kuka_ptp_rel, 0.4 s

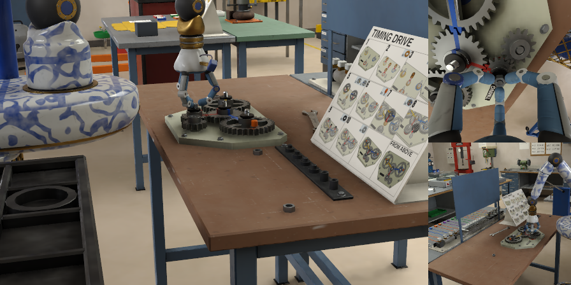R joints -31 33 -4 126 6 21 -150, 383 164 64, 0 0 -100, -99 15 0, 21, tips 0 -18 132, 17 9 132, -16 9 132. Torso joints 579. Base. Camera 71 -1472 452, 21 94 -28, 97 -22 -3

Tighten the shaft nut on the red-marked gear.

PTP_REL {A1 0.64, A2 -0.18, A3 0.72, A4 0.09, A5 -1.25, A6 0.04, A7 -1.96}
GRIP(10.9)
SET_thumb({thumb_x 0.0, thumb_y 1.5, thumb_z 1.1})
SET_index({index_x -4.3, index_y -2.3, index_z 0.1})
SET_middle({middle_x 2.0, middle_y -0.5, middle_z 0.3})
